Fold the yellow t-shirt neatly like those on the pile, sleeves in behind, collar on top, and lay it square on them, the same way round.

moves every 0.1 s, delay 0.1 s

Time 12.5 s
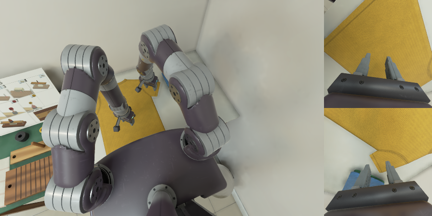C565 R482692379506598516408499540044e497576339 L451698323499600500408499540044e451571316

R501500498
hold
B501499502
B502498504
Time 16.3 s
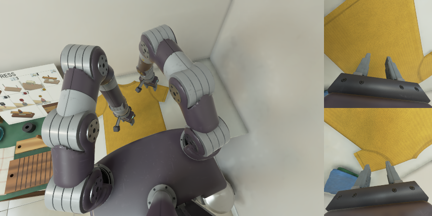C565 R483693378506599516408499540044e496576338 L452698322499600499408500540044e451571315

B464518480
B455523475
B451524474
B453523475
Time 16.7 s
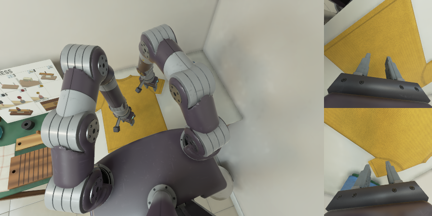C565 R483692379506598516408499540044e497576339 L452697323499600500408499540044e451570316

B460520478
B471514484
B486507492
B497502502
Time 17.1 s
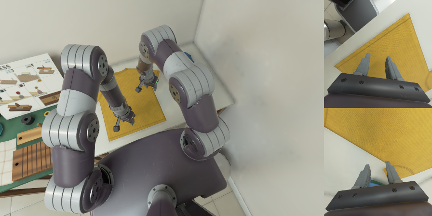C565 R483692380506598517408499540044e497576341 L451697325499600500408499540044e451571319

B501501514
B501502526
B501504538
B501505549
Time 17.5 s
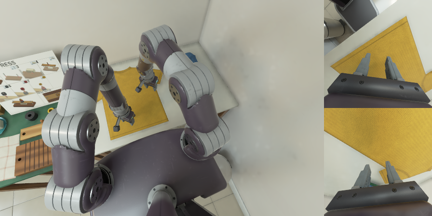C565 R482693379506599516408499540044e496576338 L451698323499600500408499540044e450571315

B501506559
B501506566
B501507572
B501507575
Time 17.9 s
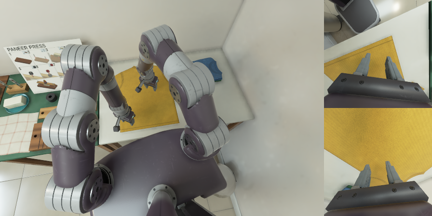C565 R483692379506599516408499540044e500576338 L451698323499600500408499540044e453571317

B501507578
B501507577
B501508574
B501507569
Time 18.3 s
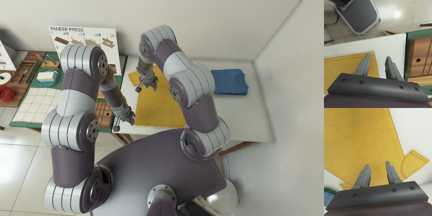C565 R483692379506598516408499540044e497576339 L452698323499600500408499540044e451571316

B501506562
B501505554
B501504544
B501503534
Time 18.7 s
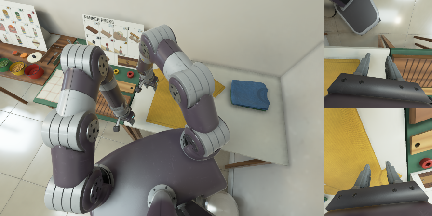C565 R483692379507598516408499540044e497576339 L452698323499600500408500540044e451571316

B500502521
B500501509
hold
hold
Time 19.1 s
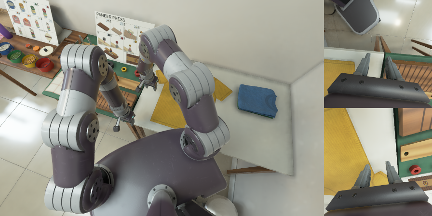C565 R483692379506598516408499540044e497576339 L452698323499600500408499540044e451571316

hold
hold
hold
hold
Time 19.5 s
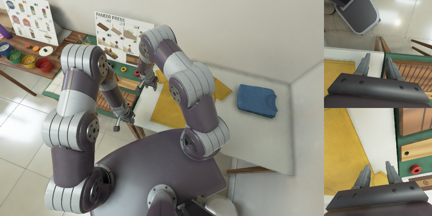C565 R483692379506598516408499540044e497576339 L452698323499600500408499540044e451571316

R500499501501500500500
R500499506502499500500
R499499513505498501500
R498498521507497502500
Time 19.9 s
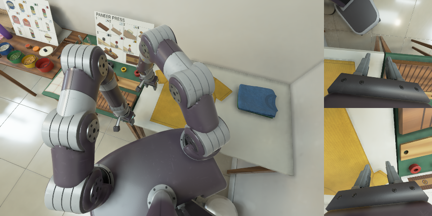C565 R483692382506598520408498539044e497577339 L451698323499600500408499540044e451571316

R496497528509496502500e502506506
R494497533511495503500e502507507
R492496536512493505500e503509508
R489495538512492506500e505510509
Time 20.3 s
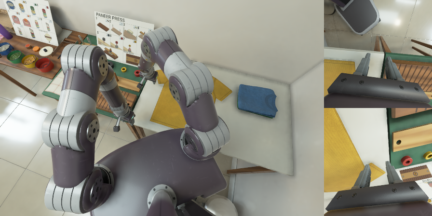C565 R480692396499594534406488531044e499580342 L452698323499600500408499540044e451571316

R487494538512491507500e505510510
R485494536511489507500e506512511
R484495532509487507500e507513511
R485497527507486508500e508514511
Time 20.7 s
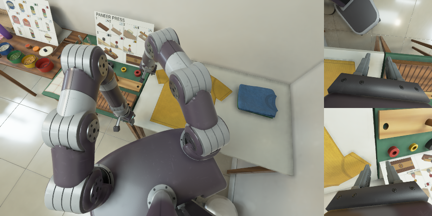C565 R475690411484588546404476513044e501584346 L451698323499600500408499540044e451570316

R488499521504486507500e509516510
R492502514501486504500e510516509
R498506508498486502500e510516509
R505510503495487499500e512517509
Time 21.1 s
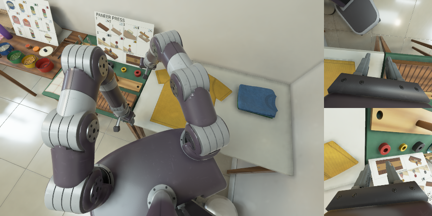C565 R471691418469585543405469493044e505589351 L452698323499600500408499540044e451571316

R513512500494488496500e511516508
R520514498493490493500e511515507
R526514497494492491500e510514507
R530513497494494489500e509512506
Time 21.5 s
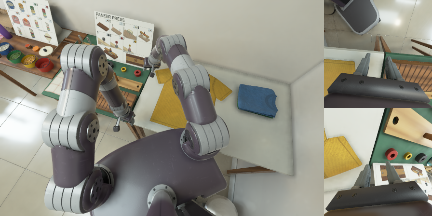C565 R479697418472591529405477481044e509595354 L451697323499600500408499540044e451570316

R532512498495496488500e508512505
R532510500496497488500e507511504
R531508500497498489500e506510504
R527505501498500490500e505508503
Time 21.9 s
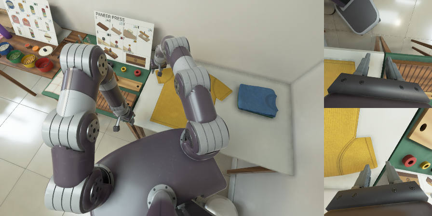C565 R495702418488597521403493477044e513599356 L451697323499600500408499540044e451570316

R521503501499500492500e503507502
R514501501499500494500e502506501
R507500499e500504500
R502499499500500498500
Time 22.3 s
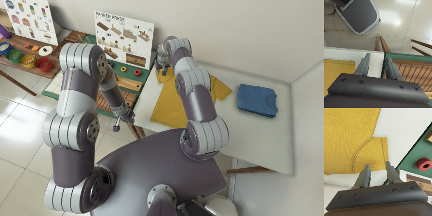C565 R500703419495598520403499478044e514600356 L451697323499600500408499540044e451570315

hold
hold
hold
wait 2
R498498499
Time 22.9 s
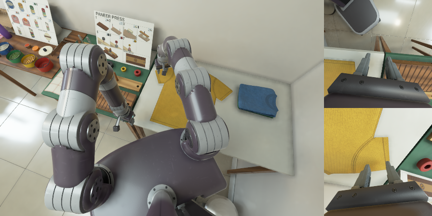C565 R500703419496598520403500478044e514601356 L451697323499600500408499540044e451570316

hold
hold
hold
L501500499
L508501504
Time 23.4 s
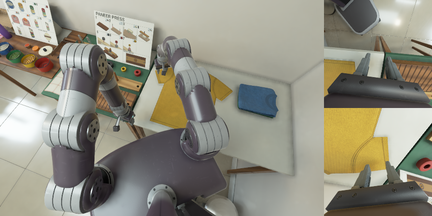C565 R499703419496598520403500478044e514601356 L452697323499600500408499540044e451570316

L524504512500498499500
L543508519500497498500
L558509522500497498500
L566508521500497499500
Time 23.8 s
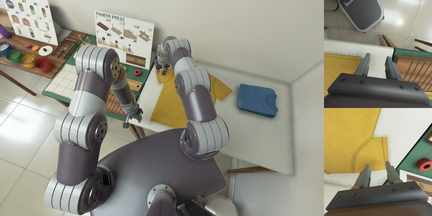C565 R500703419496598520403500478044e514601356 L468700330501600500407501537044e464574316

L564505515500496500500
L553503508500497501500
L533501502501498500500
L514500500
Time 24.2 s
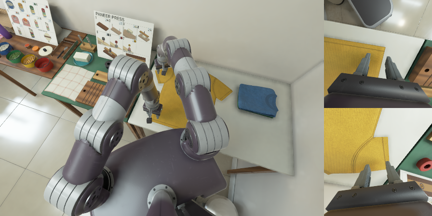C565 R499702419495598520403500478044e513601356 L489702334499600500406499533044e478579313

hold
hold
L500499499500500500500
R500499499
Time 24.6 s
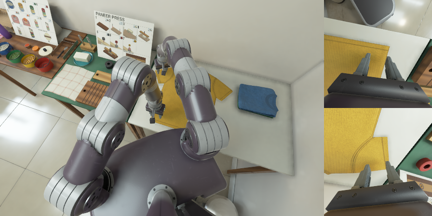C565 R499703419496598520403500478044e514601356 L491702334500600500405500533044e479579312

R499502500 L500502498
R498505502 L499506498
R496508505 L499510498
R495509508 L499512498
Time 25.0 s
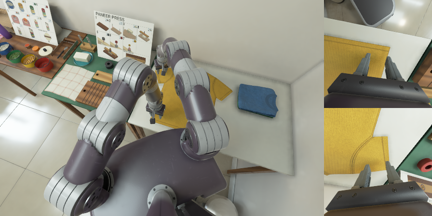C565 R499705421496598520403500478044e513605357 L490705334500600500405500533044e479582313

R496511508 L499512498
R496511508 L499512498
R496509506 L500511498
R497507504501500501500 L500508499
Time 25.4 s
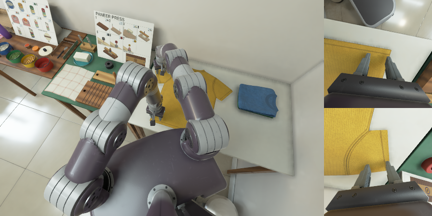C565 R497710424496598520403500478044e513615356 L490711334500600500405500533044e480587314

R498503502
R499500500501500500500
hold
hold
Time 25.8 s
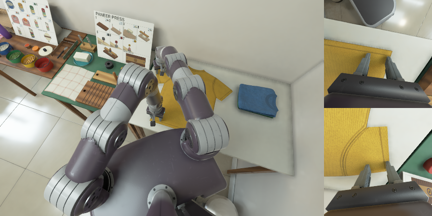C565 R497711425495598520403500478044e513618356 L490712334500600500405500533044e480588314

hold
R500499499 L500501499
R499501499 L500502499
R499502499 L499502498
R499501499 L499502498
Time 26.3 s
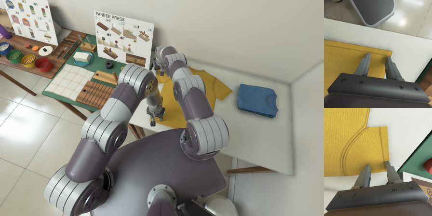C565 R496712425495598520403500478044e513619356 L490712334500600500405500533044e480588314

R500501499 L499502499
R500502499 L500502499
R500502499 L500501499
L500502499
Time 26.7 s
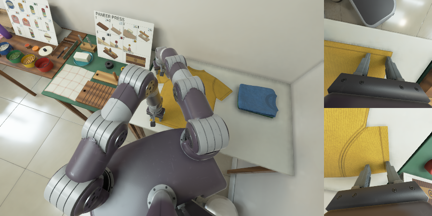C565 R496713426495598520403500478044e513621356 L490714334500600500405500533044e480589315

L499502499
R500502499 L499502499
L499502500
L500502500
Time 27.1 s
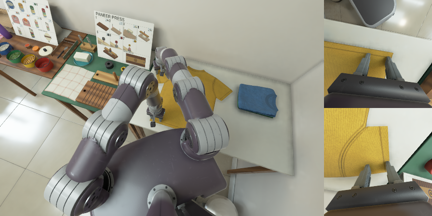C565 R496713426495598520403500478044e513622356 L490715334500600500406500533044e480591315

L500502499
hold
hold
R500502498500500500494 L500502499500500500494
R501502499 L501502499
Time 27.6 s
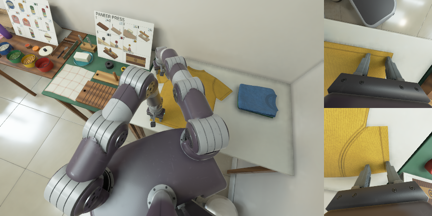C565 R496713426495598520403500478042e513622356 L491715334500600500406500533042e480591315

R502502499500500500490 L502501498500500500490
R503502499 L502502498
R504502499500500500494 L503502498500500500494
R504502499 L503502497
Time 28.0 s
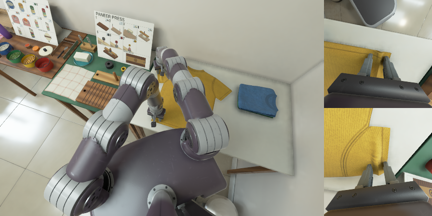C565 R497713427495598520403499477026e514622356 L492715334500600500406500533026e481591315

R504502498500500500495 L503502497500500500495
R504503498
R504503499500500499494 L502502498500500500495
R504502499 L503502497
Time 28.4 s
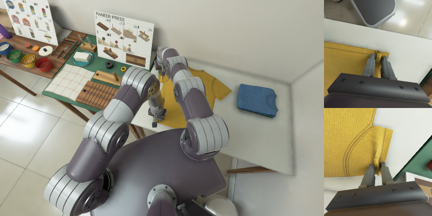C565 R499713427495598521403500477015e514622357 L493715334500600500406500533016e482591315

R503502498500500500495 L503502497500499500494
R503502498 L503502498
R504503499500500500497 L502502498500500500497
R504502499 L502502497
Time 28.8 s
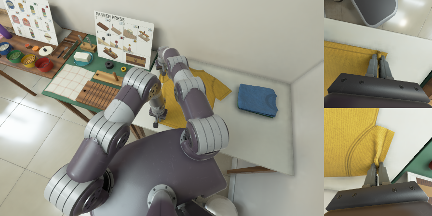C565 R500713427494598521403499477006e515622357 L494715333500600500405500532007e483591314

R504502498500500499495 L503502497
R503503498 L503502497
R503503498 L502502498
R502502498
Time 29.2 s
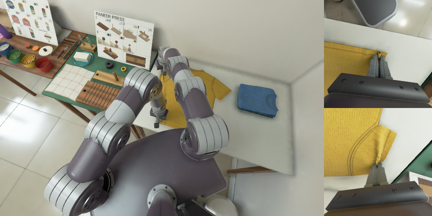C565 R501713427495598521403500477004e516622357 L495715333500600500405500532007e484591314

hold
hold
R501503498
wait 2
R502500498500501500500 L500501498
R503498497500502500500
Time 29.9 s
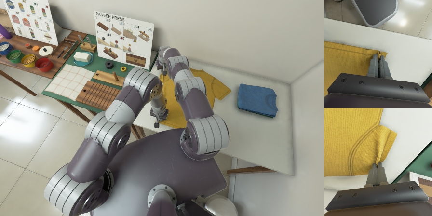C565 R501713427495598521403500478004e516621357 L495715333500600500405500532007e484591314

R504495497500502500500 L501500498
R505491497500502501500 L501499498
R506488497500503501500 L501498498500500500495
R507486496500504501500 L502497497
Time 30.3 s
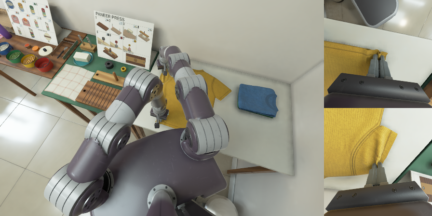C565 R503710426495598521402499481004e517615357 L495715332500600500405500532003e484591313

R508486495500506501500 L502496498
R510484494500507501500 L502495498
R512483494500508502500 L503495498
R515482494500508502500 L504495498
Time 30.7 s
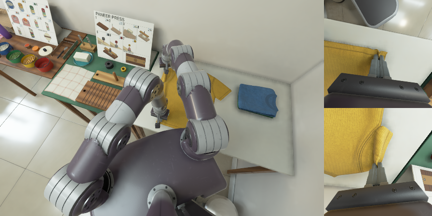C565 R507705425495597522401497489004e519605357 L496713332500600500405500532003e484589312

R517482493500509502500 L504495497
R518482492500510502500 L504494497
R519480492500511503500 L504494497
R520479492500512503500 L505494497
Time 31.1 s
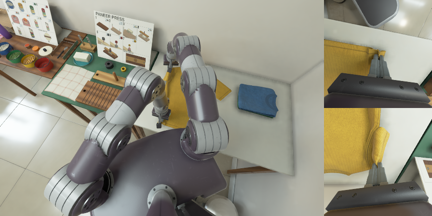C565 R514697422494597523400493503004e524594357 L498711331500600500405500533003e485587311

R523479491499513503500 L505494497
R523480490499513503500 L505494497
R524484490500514503500 L506495497
R524489491500514503500 L506496497
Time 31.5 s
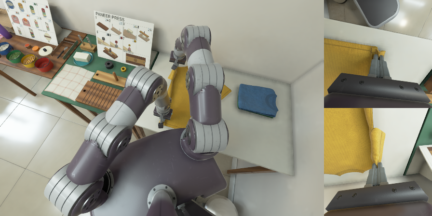C565 R524689419494597524403488522004e530584354 L501709330500600500405500532003e487586309

R525496490500514503500 L506498497
R525503490500513503500 L505500497
R524509491500513503500 L505501496
R524512491500514503500 L506502496
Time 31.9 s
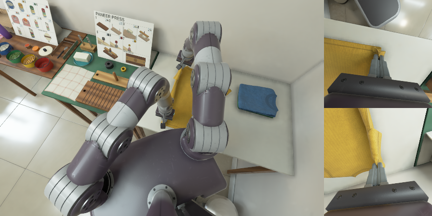C565 R535689415494597525410483541004e536582353 L503709329500600500405500532003e488586308

R523513491500514503500 L506502497
R521514491501513503500 L505502498
R519514491501511503500 L504502498
R517512493500509502500 L503502497
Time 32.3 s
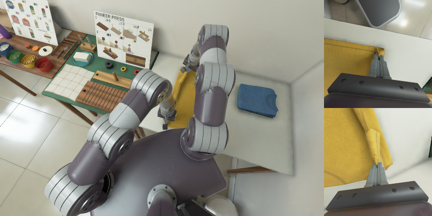C565 R545695411494596527421479558004e542586353 L506710329500600500405500532003e490587308

R516513493500509502500 L503502497
R514513494500509502500 L503502498
R512513494500508502500 L503503498
R511511495501507501500 L503502498
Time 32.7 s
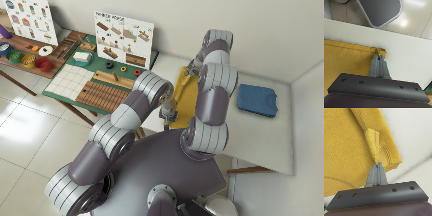C565 R552701409494596527430476568004e547591353 L507711328500600500405500533003e491589307

R510511495501506501500 L502502498
R508510495500505501500 L501502498
R506509496500504501500 L501502498
R505508497500503501500 L501501498
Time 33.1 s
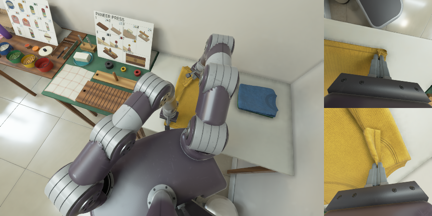C565 R556707408495596528436475573004e549595353 L508712328500600500405500532003e492590307

R504505498501503500500 L501501498
R503504498501503500500
hold
R500500498
